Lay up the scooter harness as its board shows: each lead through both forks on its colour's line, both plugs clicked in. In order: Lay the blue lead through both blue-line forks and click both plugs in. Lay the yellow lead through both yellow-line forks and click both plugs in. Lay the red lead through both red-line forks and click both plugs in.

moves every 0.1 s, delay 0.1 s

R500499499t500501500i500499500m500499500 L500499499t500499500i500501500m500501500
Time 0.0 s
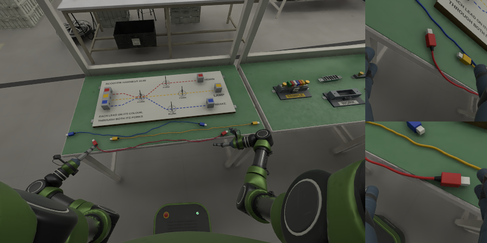C558 R560714355453566558576497565126t500425646i512574647m488574647e560654260 L360704322494564577582459540126t500575645i512426647m488426647e427655243

R500498499t500509500i500491500m500491500 L499498499500500501500t500491500i500509500m500509500
R500495500t500512500i500488500m500488500 L498495499500501502500t500488500i500512500m500512500
R498488502501500499500t500511500i500489500m500489500 L494488497500503506500t500489500i500511500m500511500
R496477505502501499500t500510499i500490499m500490499 L488478495499506510500t500489500i500511500m500511500
R493465508503501498500t500511500i500489500m500489500 L482471493498509514500t500489500i500511500m500511500
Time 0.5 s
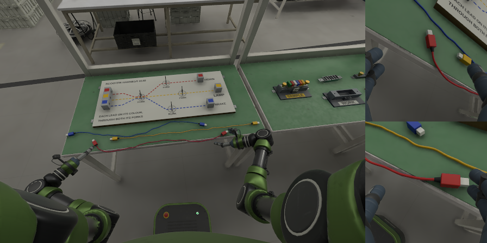C558 R559713355453566558576497565109t500436646i512562647m488562647e560654260 L359703322493563577583461539110t500564646i512437647m488437647e427655243

R490455510504501498500t500511500i500489500m500489500 L478468491497511518500t500489500i500511500m500511500
R487448509504501498500t500512500i500488500m500488500 L476470489496512520500t500489500i500511500m500511500
R485444507504501498500t500511500i500489500m500489500 L475475488495512521500t500489500i500511500m500511500
R482443503504500497500t500511500i500489500m500489500 L475484487493512521500t500489500i500511500m500511500
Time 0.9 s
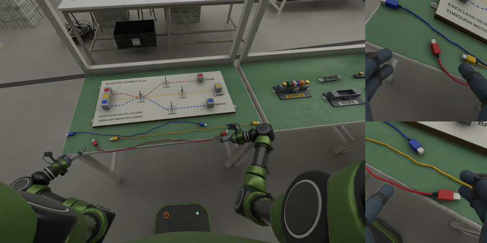C558 R557701358455565561577493564085t500448646i512550647m488550647e558655258 L353694320490564576593478531085t500552646i512449647m488449647e423654244

R478443499504500497500t500511500i500488500m500488500 L475492487492512521500t500489500i500511500m500511500
R474446494503500496500t500512500i500488500m500488500 L476500486492512521500t500489500i500512500m500512500
R470450489503501495500t500512500i500488500m500488500 L476506485492512520500t500488500i500512500m500512500
R466461482501501493500t500512500i500488500m500488500 L477511484491512520500t500488500i500512500m500512500
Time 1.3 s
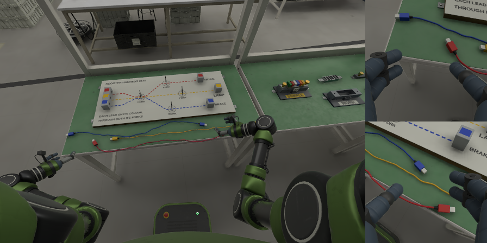C558 R550683359458565564577488563058t500462646i512537647m488537647e556655254 L345690316485567573598502519060t500539646i512462647m488462647e418653245

R463473476499501491500t500504499i500496499m500496499 L478513483491513520500t500498499i500502499m500502499
R462491470497500488500t500515496i500488497m500488497 L479513482491514519500t500489497i500509498m500509498
R464507467495500486500t500503499i500498499m500498499 L479513481491515519500t500495500i500505500m500505500
R468520464494499485500t500514496i500489498m500489498 L479510480492515518500t500490498i500508499m500508499
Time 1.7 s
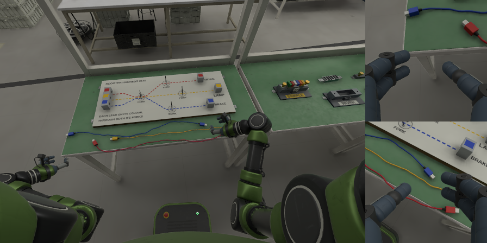C558 R539673352466569564576481562037t500472645i512527646m488527646e552656247 L337695311480570569597524503042t500530645i512471646m488471646e414652246

R472529462493498484500t500498502i500500502m500500502 L479508479492515518500t500481493i500515496m500515496
R476531459493496483500t500507498i500495499m500495499 L480504477491516518500t500496499i500504499m500504499
R478527455493495484500t500494502i500503501m500503501 L480502476490516517500t500505502i500497501m500497501
R480519451492494485500 L481500474489517516500
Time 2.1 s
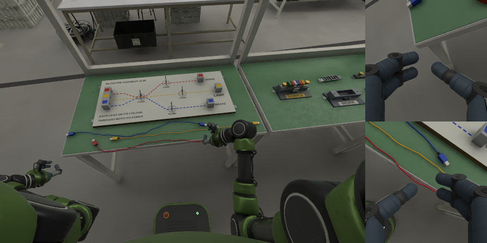C558 R529681341478578558571472565024t500480644i512521646m488521646e551656237 L330698305477571566589543485013t500514641i512484644m488484644e410650247

R481509447492493486500t500494502 L481500472489517515500i500495502m500495502
R482501444493493488500i500502501m500502501 L482500471488517514500
R484496443494494489500 L483501471487517512500
R488497442494494490500 L485502471486518510500
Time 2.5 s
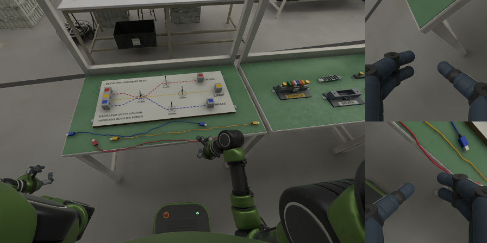C558 R523686325487586550561467572030t500475645i512523646m488523646e554655227 L324698296477575562576554463030t500524645i512476646m488476646e407649247

R491501441494495490500 L487502471485518509500
R495507441494494489500 L489502471484519508500
R498513442495494488500 L491502471484519506500
R502517443495493487500 L492499471484519505500
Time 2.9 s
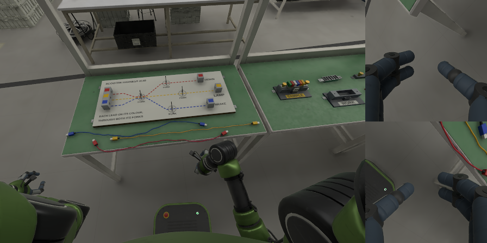C558 R519686309494589545554465577031t500475645i512524647m488524647e562652218 L320699289480581555562554444031t500524645i512476647m488476647e403648247

R503519443495493487500 L492497470484519505500
R504517443494492487500 L493493470484519504500
R503513443494492488500 L493489470484519504500
R503508446493492489500 L493486471484518503500
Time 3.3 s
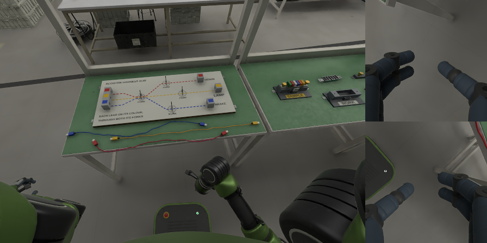C558 R520692288505592539541462583031t500475645i512524647m488524647e574648213 L316700278486589543543545421031t500524645i512476647m488476647e401646248

R502504452493493491500 L493484472485517503500
R502501462494494494500 L495485477488513502500
R502499474496496496500 L497488483491509502500
R502499485 L499492490
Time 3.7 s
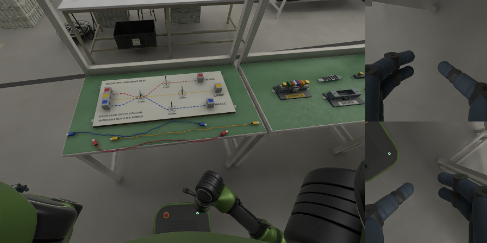C558 R520694272512593534530464588031t500475645i512524647m488524647e586645217 L314695269490595530525532409031t500524645i512476647m488476647e398645248

L500496495497503501500
hold
hold
hold
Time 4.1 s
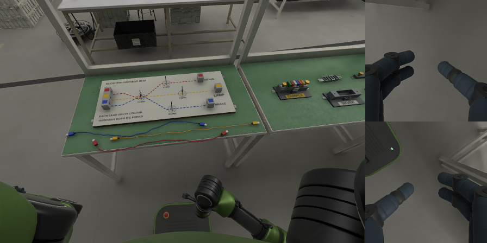C558 R520693269514594532528465590031t500475645i512524647m488524647e589645219 L313694266491596526520528406031t500524645i512476647m488476647e398645248

hold
hold
hold
L502498499
R502500499
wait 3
B501501499
B506505490
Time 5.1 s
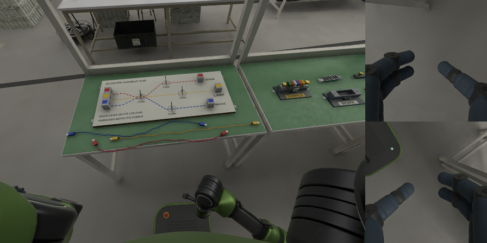C558 R520694269513594532528465590031t500475645i512524647m488524647e589645218 L314693266491596526520528406031t500524645i512476647m488476647e399645248

B515513474
B524521457
R497500504 B532527445
B537531438
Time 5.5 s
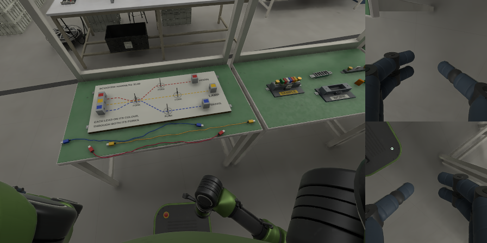C557 R519694270513594533528465590031t500475645i512524647m488524647e587645221 L313692267490596527520528406031t500524645i512476647m488476647e396645251

B539533435
B537531437
B532526444
B525520456
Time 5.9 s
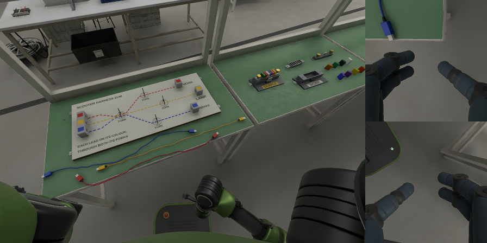C558 R521693268514594532527465590031t500475645i512524647m488524647e591645218 L314694266491596526520527406031t500524645i512476647m488476647e400645248

B516513472
B506506488
hold
hold
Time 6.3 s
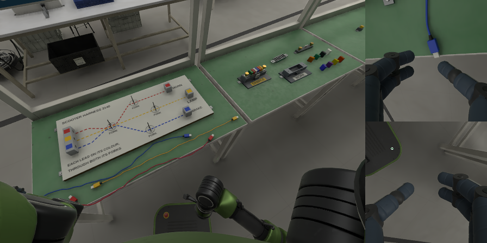C558 R521693267514594532528466590031t500475645i512524647m488524647e590644216 L315693265491596526520527406031t500524645i512476647m488476647e400645246

hold
hold
hold
hold
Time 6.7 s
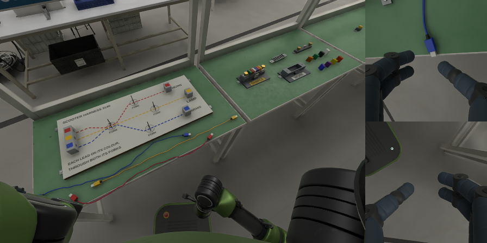C557 R520693269513594532528465590031t500475645i512524647m488524647e588645220 L313693267491596526520528406031t500524645i512476647m488476647e398645250

hold
L502498498
hold
hold
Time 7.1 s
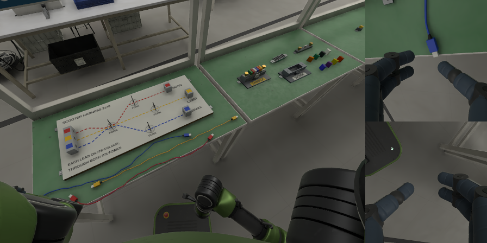C558 R520693268514594532528466590031t500475645i512524647m488524647e589645218 L314693266491596526520527406031t500524645i512476647m488476647e399645248

hold
hold
R500500504
R499500509501499500500 L501499499501499501500
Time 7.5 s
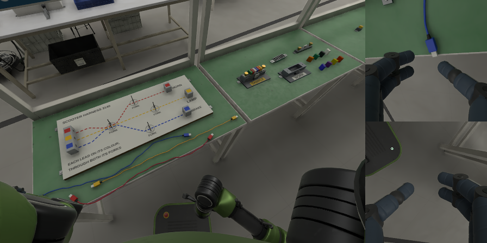C558 R520693269513594532528465590031t500475645i512524647m488524647e589645219 L314693266491596526520528406031t500524645i512476647m488476647e399645248

R497499520503497500500 L502498498502497501500
R494499533506494499500 L503498497504494502500
R491499547508492499500 L504498497505492502500
R490499556509491499500 L504498497506491503500
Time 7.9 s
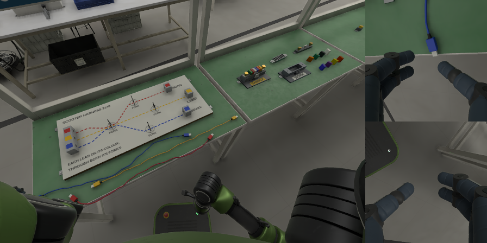C558 R519693274513593535525463589031t500475645i512524647m488524647e584646218 L314693266489595528523529407031t500524645i512476647m488476647e399646248

R488498562509490499500 L503497497506491503500
R488498564510490499500 L504498497506490503500
R488498564510490499500 L504498497507490503500
R489498564510490499500 L504497497507490503500
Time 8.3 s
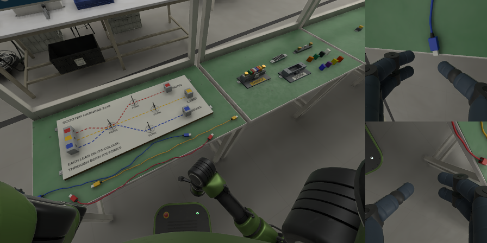C558 R515693293509589545515454588031t500475645i512524647m488524647e572651223 L315693265483593532531536412031t500524645i512476647m488476647e402647246

R489498564511489499500 L504497496507490503500
R488498565511489499500 L504498496507490503500
R488498565510489499500 L504498496507490503500
R488498565509490499500 L504497496507490503500
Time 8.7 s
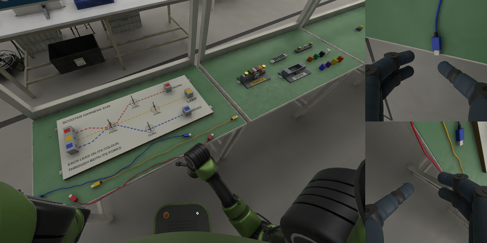C558 R511693314504583555505445583031t500475645i512524647m488524647e561655231 L315692264476590537539543419031t500524645i512476647m488476647e406649244

R488497565508490499500 L504498496506490503500
R488497564507490499500 L504497496506490503500
R490497560505491499500 L504498497506491503500
R491498553503492499500 L503498497506492503500
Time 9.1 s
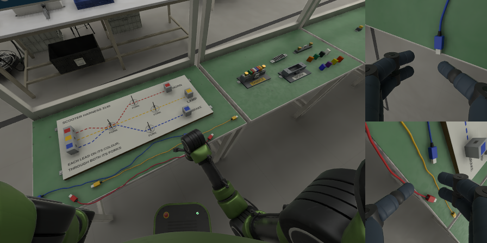C558 R507692332499579562496439579031t500475645i512524647m488524647e552656243 L316692264470587540545550426031t500524645i512476647m488476647e409650242

R493498539501494499500 L503498498504494502500
R496498525500496499500 L502498498503496502500
R498498513 L502499498
hold
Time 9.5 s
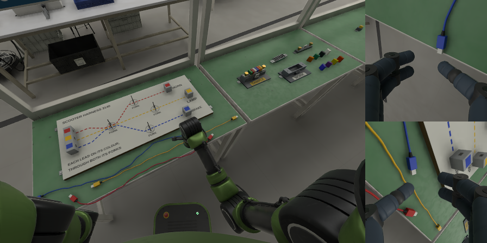C558 R504692349495577563488437576031t500475645i512524647m488524647e546655253 L317691263464583542550555433031t500524645i512476647m488476647e412651241

hold
hold
hold
R501501500499500500500 L501501500499500499500
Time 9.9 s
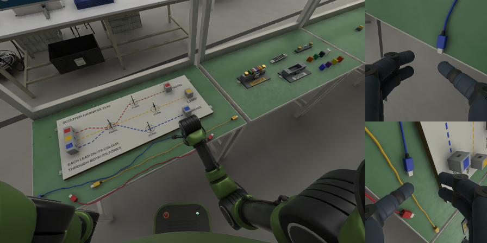C558 R503691351495577563488437576031t500475645i512524647m488524647e545655255 L317691263463583542550556434031t500524645i512476647m488476647e413651241

R500504502497500500500 L500504502498500498500
R499511506495500500500 L499510505495500496500
R498519510492500500500 L497518508492500493500
R496527515489501499500 L496526512488500491500
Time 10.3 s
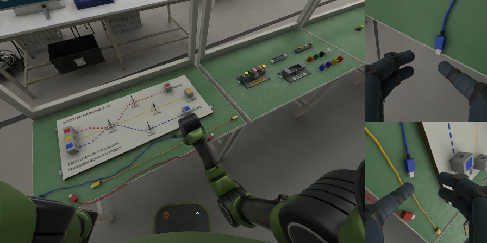C558 R503693352495579561488439578031t500475645i512524647m488524647e544655257 L316693264465585539551552432031t500524645i512476647m488476647e411651242

R495532518486501498500 L494531515486500489500
R495532518486501498500 L495531515485500489500
R496529516487501499500 L495528514487500490500
R498521512491500499500 L497520509490500493500
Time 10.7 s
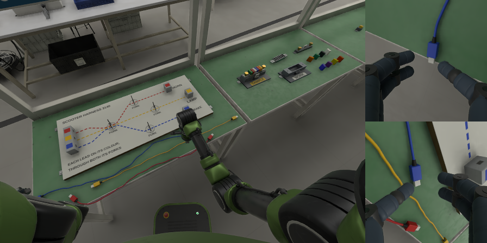C558 R501704357497587549487451586031t500475645i512524647m488524647e540652267 L314703268476593526557536426031t500524645i512476647m488476647e404648246

R499513507494500500500 L499512505493500495500
L501505502
hold
L501500499
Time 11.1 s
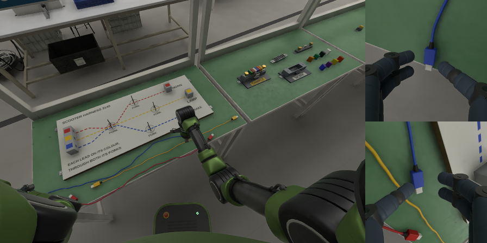C558 R501708360497590543487458590031t500475645i512524647m488524647e538650273 L314708270481596519558526423031t500524645i512476647m488476647e398644249

R501500500
hold
hold
R501502499499500500500 L501501500
